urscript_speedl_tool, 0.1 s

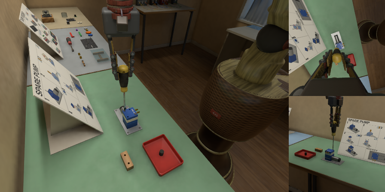R -52 269 428, 2 100 -2, 98 -1 20, 31. Camera 533, 4 66 75, 100 -6 0

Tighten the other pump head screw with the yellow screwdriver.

speedl(in_tool([0.007, 0.002, -0.002, -0.04, 0.02, -2.17]), a=5)
rq_move(253)
